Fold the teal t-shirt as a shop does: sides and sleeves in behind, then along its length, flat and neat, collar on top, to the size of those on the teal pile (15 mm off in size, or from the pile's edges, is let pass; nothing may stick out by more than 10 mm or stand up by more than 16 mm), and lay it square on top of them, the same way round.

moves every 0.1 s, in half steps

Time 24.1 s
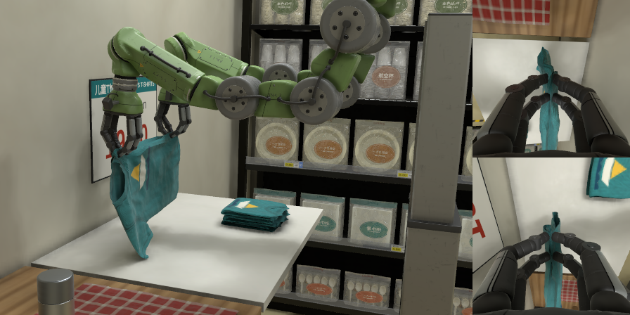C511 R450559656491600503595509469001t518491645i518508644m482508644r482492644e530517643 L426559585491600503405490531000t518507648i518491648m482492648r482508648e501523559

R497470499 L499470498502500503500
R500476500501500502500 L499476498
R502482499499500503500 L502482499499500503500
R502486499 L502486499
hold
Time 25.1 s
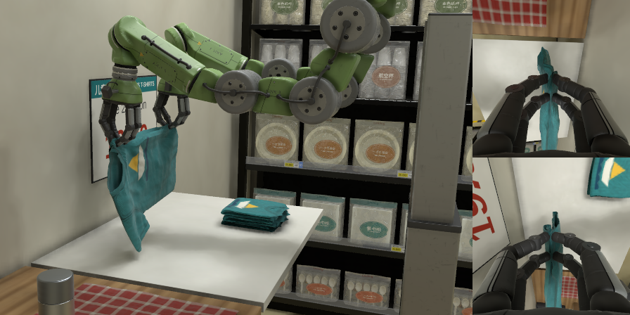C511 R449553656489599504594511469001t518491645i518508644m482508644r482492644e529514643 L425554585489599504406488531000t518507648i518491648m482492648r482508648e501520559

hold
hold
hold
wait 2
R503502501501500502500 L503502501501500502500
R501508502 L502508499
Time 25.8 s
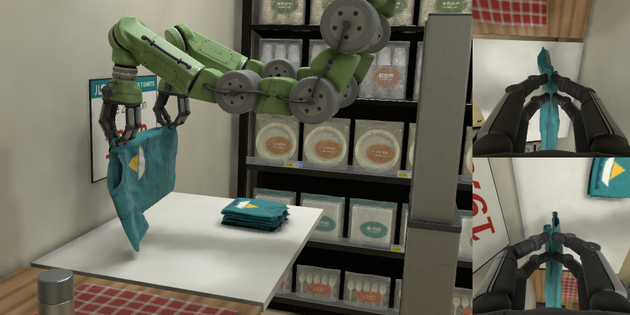C511 R449553656489599504594511469001t518491645i518508644m482508644r482492644e529514643 L425554585489599504406488531000t518507648i518491648m482492648r482508648e501521559

R500516500501500502500t500527483 L502514499501500502500
R503520501501500502500 L502520499501500502500
R508522497502500503500 L506524498500500504500
R514522496502500506500 L514522496502500506500
R525518494502500506500 L525516494502500506500
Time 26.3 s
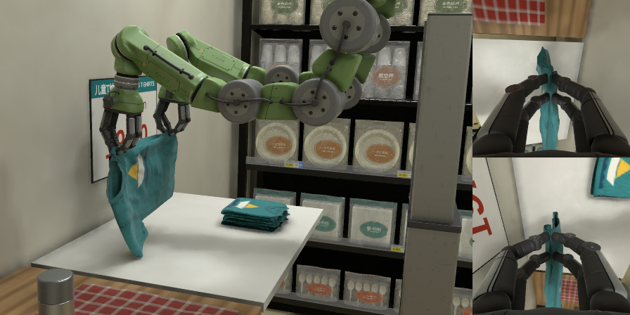C511 R449559656486599505594515469001t518491645i518508644m482508644r482492644e532519642 L426559584486599505406485530000t518507648i518491648m482492648r482508648e503526558

R534512490502500506500m500464475 L534512490502500506500
R536506489 L537508488
R536506489501500502500 L536504489501500502500
R534504490501500502500 L533504489501500502500
R534506490501500502500 L533504489501500502500
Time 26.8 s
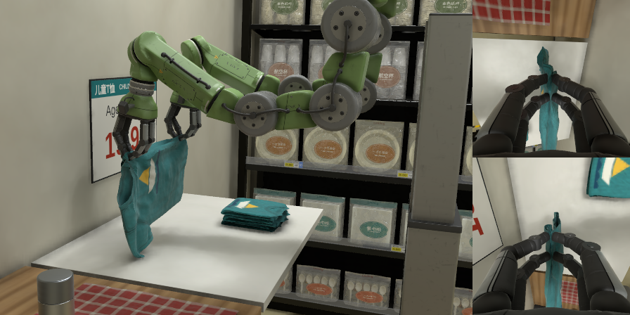C511 R457561654483598506594518470001t518491645i518508644m482508644r482492644e541526640 L433561582482598506407481530000t518507648i518491648m482492648r482508648e512532555

R534504490501500502500 L534504490499500503500
R534506490501500502500 L534506490499500503500
R534508490500500504500 L534508490502500503500
R534510490 L531510490502500503500
R531514490502500503500 L531514490
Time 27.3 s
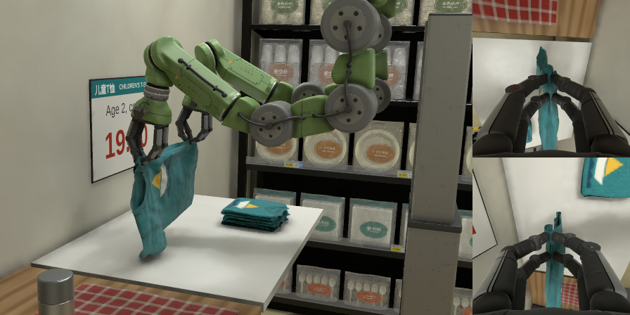C511 R465563651480598507593521470001t518491645i518508644m482508644r482491644e550531638 L442563579479598507407478530000t518507648i518491648m482492648r482508648e521538552

R530516491 L530516491499500503500
R530518491501500502500 L530518491500500504500
R530518491499500503500 L530518491
R530518491500500504500 L530518491501500502500m500546464
R528518492 L529518493502500503500
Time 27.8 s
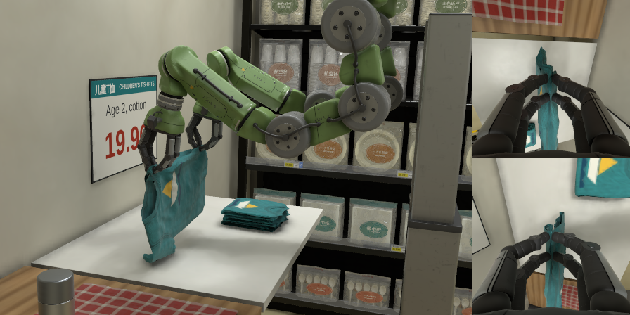C511 R473568649477597508592524470001t518491645i518508644m482508644r482491644e559536637 L449568577477597508408475530000t518507648i518491648m482492648r482508648e530543549

R528518492501500502500 L528518492
R528518492502500503500 L528518492499500503500
R528520492 L526520493499500503500
R528520492499500503500 L526522493502500503500
R526520493499500503500 L527520490502500503500
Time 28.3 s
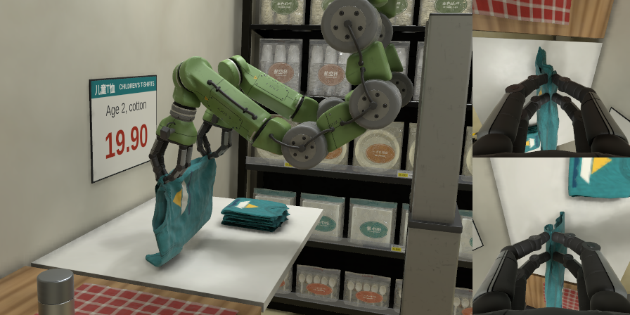C511 R480573646474596509592527470001t518491645i518508644m482508644r482491644e568541635 L456574575473596509409472530000t518507648i518491648m482492648r482508648e538548546

R526522493502500503500 L527520490
R526522493 L525522491499500503500
R526522493502500503500 L526522493500500504500
R525524491 L526524493
R525522491499500503500 L525522494502500503500
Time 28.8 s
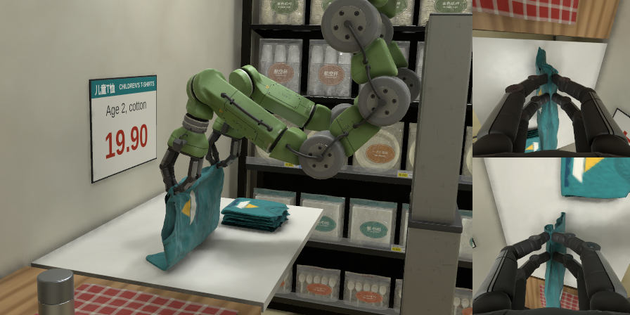C511 R486580644472595510591530471001t518491645i518508644m482508644r482491644e577545634 L463580572471595509409469529000t518507648i518491648m482492648r482508648e547552543

R522520493499500503500 L522520493
R518518495499500503500 L517518494501500502500
R512512497 L514514496
R511508498501500502500 L508508497
R506504498 L506504498
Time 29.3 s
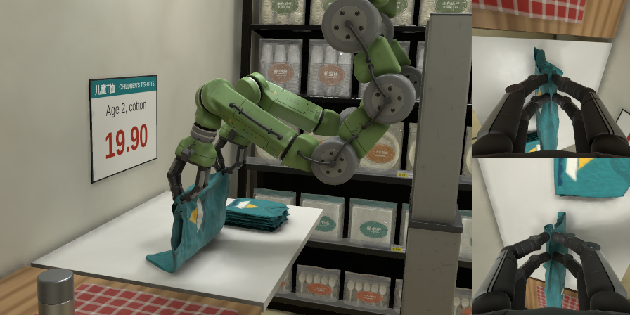C511 R490584643470595510590532471001t518491645i518508644m482508644r482491644e583547634 L467585571470595510410468529000t518507648i518491648m482492648r482508648e553555541

hold
hold
L502498499499500503500
hold
hold
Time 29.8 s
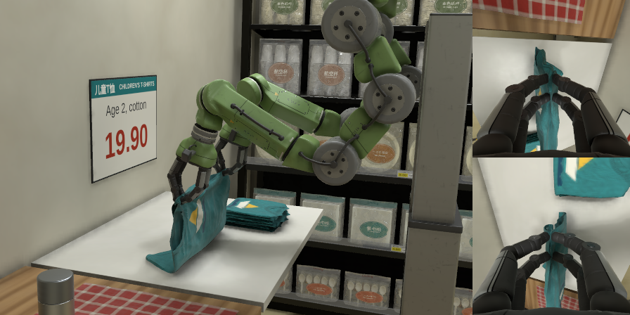C511 R490584643470595510590532471001t518491645i518508644m482508644r482491644e583548634 L467585571469594510410467529000t518507648i518491648m482492648r482508648e554555541

hold
hold
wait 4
R506500498 L504500500
R508504497501500502500 L508504497
R512508497 L514508496501500502500
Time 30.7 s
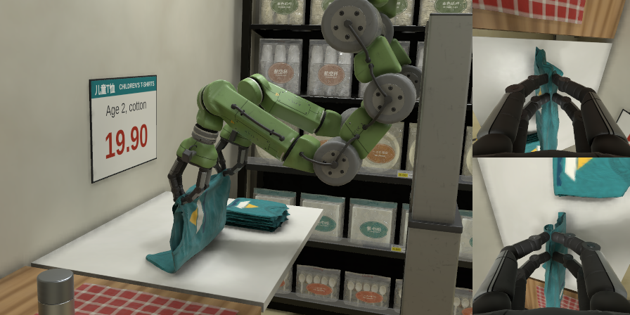C511 R491585643469595510590532471001t518491645i518508644m482508644r482491644e584548634 L467585571469594510410467529000t518507648i518491648m482492648r482508648e554555541

R517512494502500503500 L517512494502500503500
R522514493500500504500 L522514493
R526518493500500504500 L526518493500500504500
R528520492500500504500 L528520492502500506500
R530522491502500506500 L530524491502500506500
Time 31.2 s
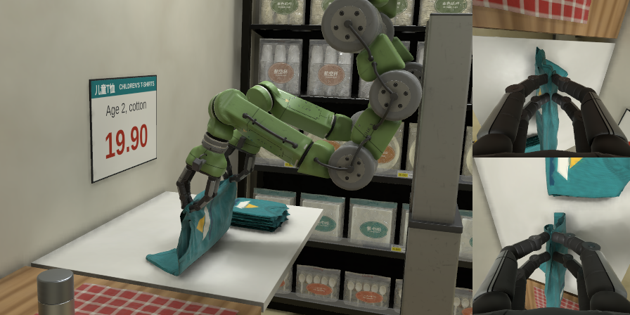C511 R496589641466594511589535471001t518491645i518508644m482508644r482491644e592550634 L473590569466593511411464529000t518507648i518491648m482492648r482508648e563557538

R530524491 L530524491
R530526491502500503500 L530524491502500503500
R530526491502500506500 L530526491503500505500
R530524491502500506500 L529524489502500506500
R531524492500500504500 L530524491502500506500
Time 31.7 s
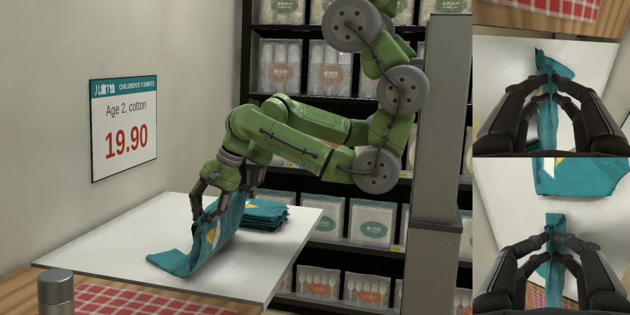C511 R503595639462592512587540472001t518491645i518507644m482508644r482491644e603551635 L479596567462592513413460528000t518507648i518491648m482492648r482508648e574557534

R530526491500500504500 L528526492502500506500
R528526492502500506500 L528528492
R528526492e535512511 L528526492500500504500e540488484
R528526492502500503500e534514512 L528526492502500506500e541484483
R526526493502500503500 L527528490
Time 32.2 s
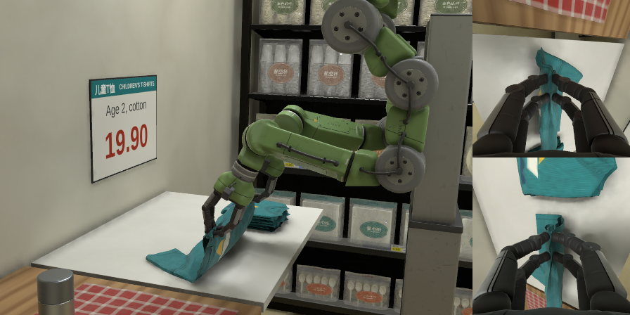C511 R510602637459590513586543472001t518491645i518507644m482508644r482491644e613553637 L486603565458590513415456528000t518507648i518491648m482492648r482508648e585555529

R527528490500500504500 L527526490502500503500
R527528490500500504500 L527528490503500505500
R528528492502500506500e518496510 L528528492502500506500e535498485
R526528493 L526528493500500504500
R526528493502500506500 L525528491500500504500
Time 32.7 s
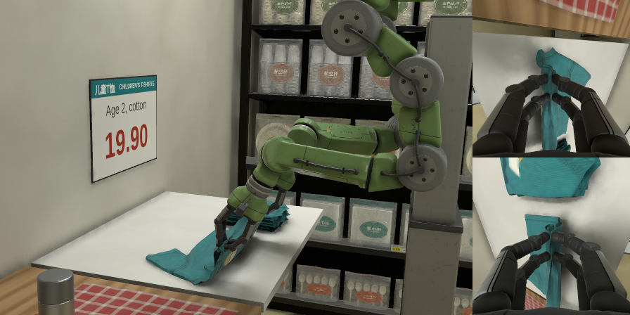C511 R518610634455588515584547473001t518491645i518507644m482508644r482491644e621552641 L494611562454588515417452527000t518507648i518491648m482492648r482508648e594553525

R525526491502500506500 L525526491502500506500
R525528491502500506500 L526530493503500505500
R525530491 L523530492503500505500
R525530494500500504500 L523530492500500504500
R523530492502500506500 L523530492500500504500
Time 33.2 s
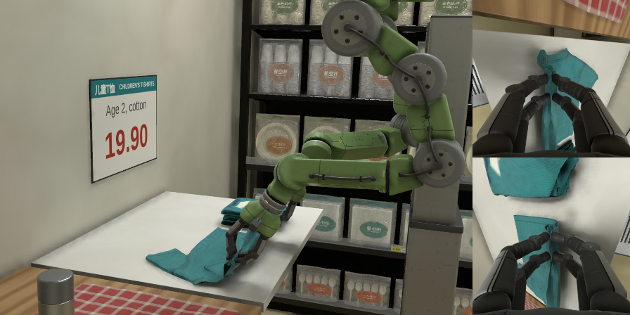C511 R524618632451586516581552473001t518491645i518507644m482507644r482491644e626551648 L501618560450585516419448526000t518507648i518491648m482492647r482508648e601550522

R523530492 L523530492502500506500
R522530493502500503500 L523530492
R520530494502500503500 L519530493502500503500
R517528494 L517528494502500503500
R514522496499500503500 L514522496
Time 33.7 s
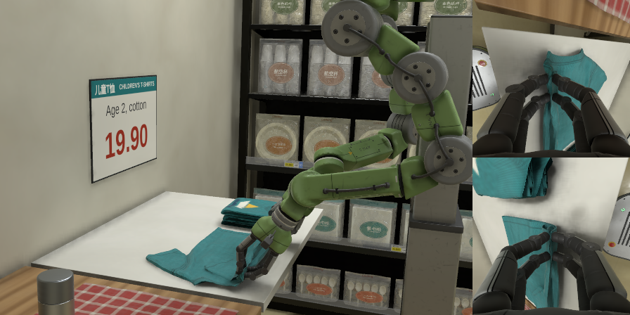C511 R530625630448584518580555474001t518491645i518507644m482507644r482491644e626550656 L506626558447583517421444525000t518507648i518491647m482492647r482508648e605548519

R511518495499500503500 L511518495499500503500
R510514496 L508514497
R505510497 L506510498501500502500
hold
L499502498
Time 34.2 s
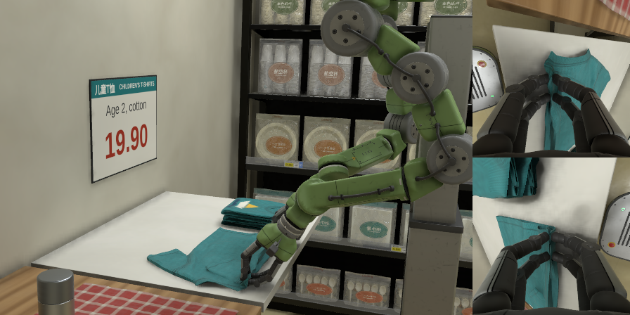C511 R532629630447583518579556474001t518491645i518507644m482507644r482491644e625551659 L508629558446582518422443525000t518507648i518491647m482493647r482508648e606547517

hold
hold
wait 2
R497500499
R496502500 L497502499
R496502500501500502500
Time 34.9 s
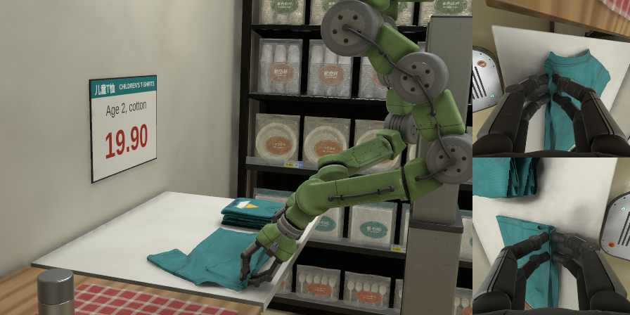C511 R532629630447583517579556474001t518491645i518507644m482507644r482491644e625551659 L508629558446582518422443525000t518507648i518491647m482493647r482508648e606547518

hold
R500500500
hold
R502500499t500525485i500467478m500467478r500535477 L502500499t500468479i500543468m500543468r500456467
R506498498t500515492i500479489m500479489r500522488 L506496498t500481488i500528483m500528483r500472482
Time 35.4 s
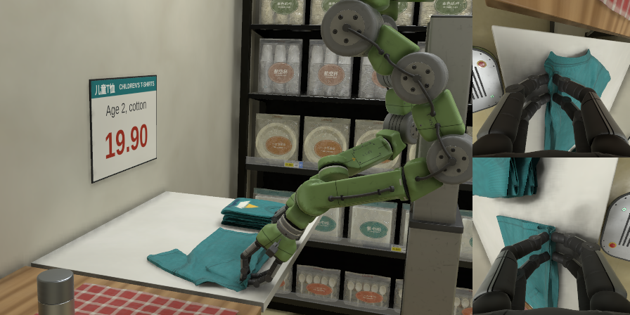C511 R532629630446583518578556475001t518491645i518507644m482507644r482491644e625551659 L508630558446582518422443525000t518507648i518491647m482493647r482508648e606547518

R508496497t500501500i500498500m500498500r500503499 L508494497t500499497i500505496m500504496r500495495
Rt500495502i500507503m500507503r500495502 Lt500507499i500494499m500493499r500506498
Rt500492502i500511503m500511503r500491502 L502498499t500502499i500498499m500497499r500501498
R502498499t500492501i500512502m500511502r500490502 L502498499t500508500i500492500m500492500r500507500
R503498498i500508501r500493501 L503498498t500504500i500495500m500495500r500505500
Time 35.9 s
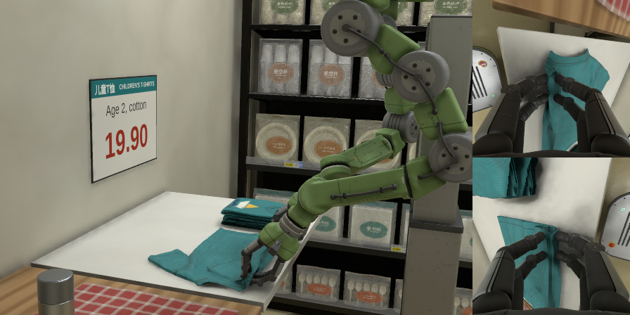C511 R533628629446582518578557474019t518482647i518517647m482517647r482483647e624550661 L509629557446582518422443525010t518513646i518487646m482487646r482513646e607546517

R503498498i500503500m500503500 L503498498t500507500i500492500m500493500r500507500
R504498500t500497500i500503500m500503500r500497500 L503498498t500503500i500496500r500504500
R504496500i500502500 L503496498t500505500i500494500m500494500r500506500
R503496498t500496500i500504500m500504500r500496500 L504496500t500504500
R503498498 Lt500505500i500495500m500495500r500505500
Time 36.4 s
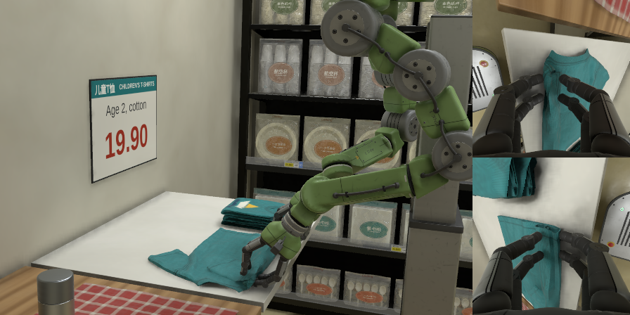C511 R534627629446582518578557475028t518478647i518522647m482522647r482478647e624550663 L511628557446582518422443525025t518520646i518480646m482479646r482521646e608545516

R503498498t500496500i500504500m500504500r500496500 L502498499t500505500i500496500m500496500r500504500
R503496498r500497500 L503498498t500504500i500496500m500496500r500504500
Re503506505 L503498498t500503500
hold
R500500500
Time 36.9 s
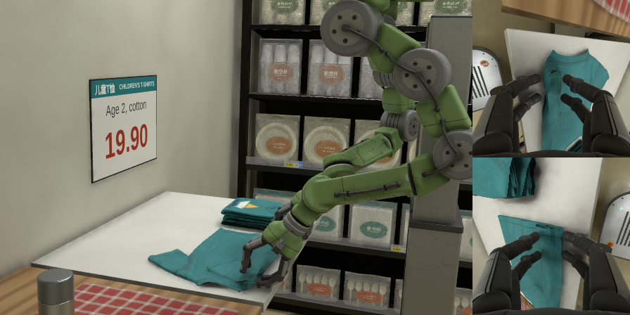C511 R535627629446582518578557475034t518475647i518525647m482525647r482475647e623550665 L511627557446582518422443525034t518525646i518475646m482475646r482525646e608544515

hold
hold
R500496500 L500496500
R502492499499500498500 L502492499499500498500
R502488499 L502490499
R502486499499500498500e504502502 L502486499499500498500
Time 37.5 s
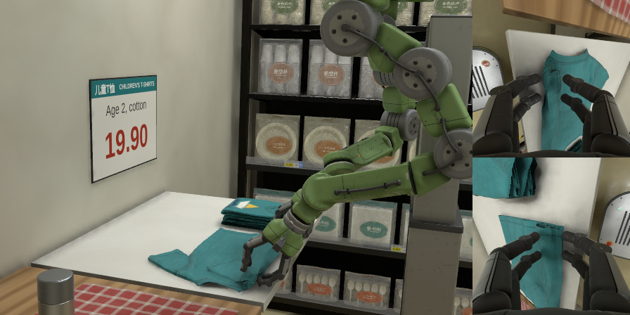C511 R536625628447583517579556474034t518475647i518525647m482525647r482475647e624549665 L512626557447583517421444526035t518525646i518475646m482475646r482525646e608544514

R502482499501500497500e507506503 L502482499e502498496
R502478499500500496500e507504500 L502480499501500497500
R502476499 L502478499500500496500
R500476500500500496500 L500478500500500496500
R498478501498500494500 L498480501497502495500
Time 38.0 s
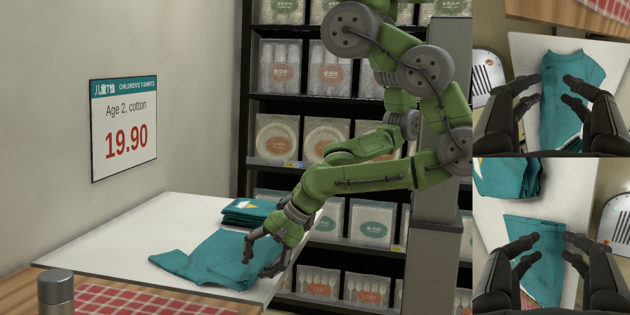C511 R537621628449584517580554474034t518475647i518525647m482525647r482475647e625549665 L513621556449584517420446526035t518525646i518475646m482475646r482525646e610542515

R496480500497500492500 L496480500496504493500
R489484502498500489500 L487482506495508489500
R480486506496500486500 L477482512494510487500
R470488509495502484500 L463484521493512485500
R463488512496500486500 L454484524493514485500
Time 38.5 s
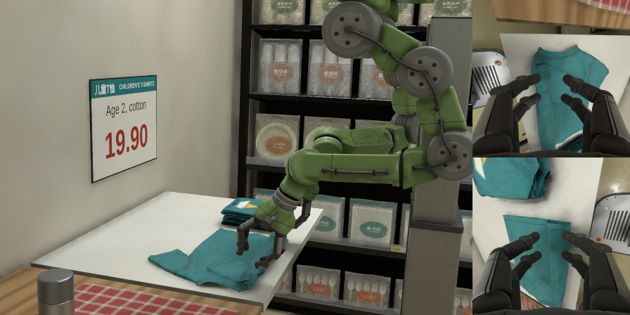C511 R534616629457589514585545473034t518475647i518525647m482525647r482475647e628551653 L510616558457589516418454533035t518525646i518475646m482475646r482525646e605547521

R456488513496500486500 L444486528495514484500
R452490514496500486500 L440488533495512484500
R449492516496500486500 L437488535493512485500
R449494516496500486500 L438490537493512485500
R451494517495500484500 L442492535493512485500
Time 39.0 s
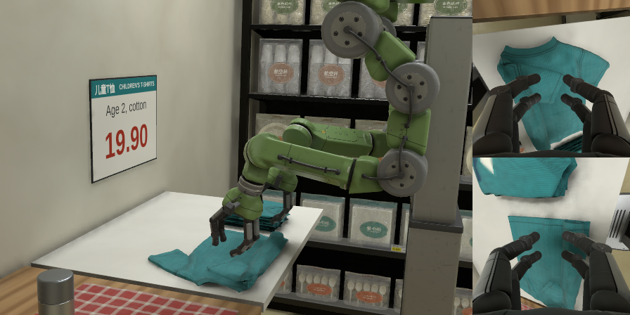C511 R521614633470595510590531471034t518475647i518525647m482525647r482475647e616557638 L494613567472595515417468546035t518526646i518475646m482475646r482525646e582558530

R456496516496500486500t500501500r500501500 L446494534494512487500
R457498515497500488500 L448498533492514488500t500496499i500505499m500505499r500495499
R459500514497500488500i500499500m500498500 L449500532492516491500t500498500i500501500m500501500r500499500
R457502515497500488500t500501500r500501500 L449502535492516491500t500495499i500507499m500507499r500493499
R457504515497500488500t500502500i500498500r500502500 L448504538492514491500t500500501i500500501m500500501r500500501
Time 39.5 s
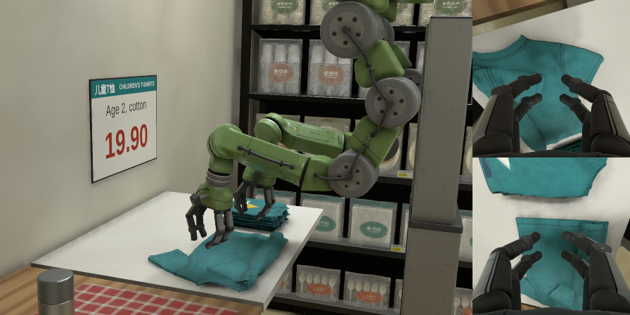C511 R510614637482598506593519470033t518476647i518525647m482524647r482476647e597559634 L480613576484598511421481559029t518523646i518478646m482478646r482522646e560561539

R456508516497500488500t500504499i500495499m500495499r500506499 L448506538492514491500t500497499i500505499m500505499r500495499
R455508515496500490500t500502500i500498500m500498500r500502500 L450508537495516492500t500500501i500499501m500499501r500501501
R457510515496500490500m500499500 L450510537495516492500
R461512513496500490500m500499500r500500501 L453510534493514493500t500500501m500499501
R465512513498500489500i500499500m500499500 L457512532493514493500
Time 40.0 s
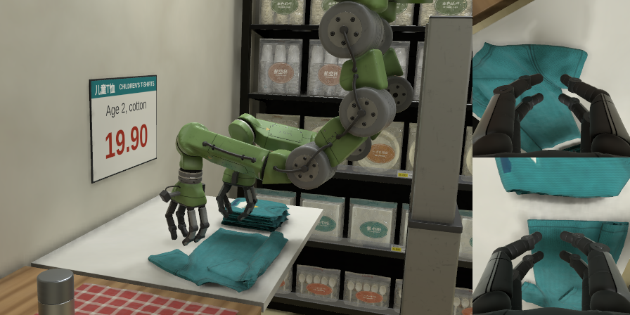C511 R498617641493600503595508469028t518478647i518522647m482521647r482479647e580559634 L466616586494600505429492570027t518522647i518479646m482479647r482521646e539559549

R469512510498500489500r500501500 L461512527493514493500t500499500i500501500m500501500r500499500
R473514510496500490500t500501500 L466512524493514493500
R478516507497502492500i500499500 L472514520494512494500
R483516506 L478518514
R488516503500500500500 L483520511
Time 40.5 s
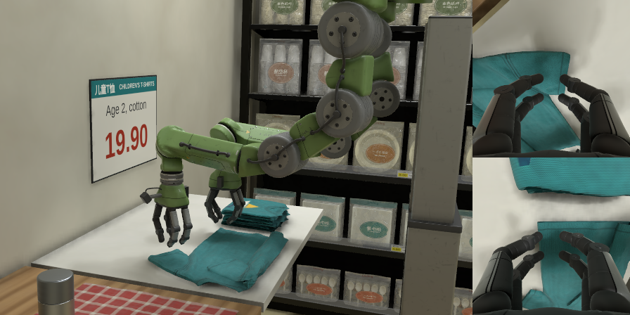C511 R491621644501600500595499469026t518479647i518521646m482520647r482480647e568558636 L457620592500600500437500577025t518521647i518480646m482480647r482520646e526555556

R492516503 L488520508
R495516503 L490518506
R497514502 L492518505
R496512500 L493514504
R497510499 L497512502
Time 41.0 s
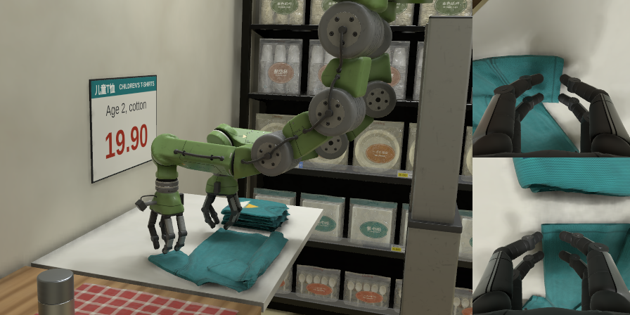C511 R489625644501600500595499469025t518479647i518521646m482520647r482480647e565559636 L454626594500600500437500577025t518521647i518480646m482480647r482520646e522555558

R500506500 L498506501
L502504499
hold
hold
hold
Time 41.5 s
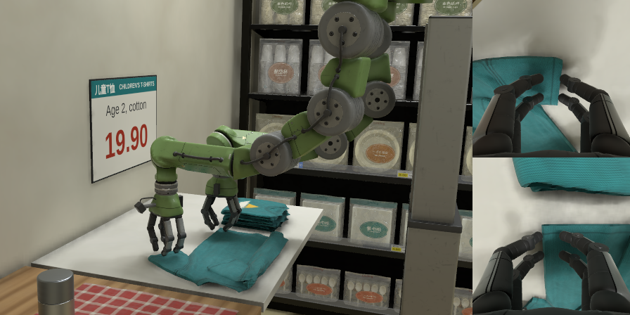C511 R489626644500600500595500469025t518479647i518521646m482520647r482480647e565559636 L454627594500600500437500577025t518521647i518480646m482480647r482520646e522555558

hold
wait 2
L503498498
hold
R504498500
hold
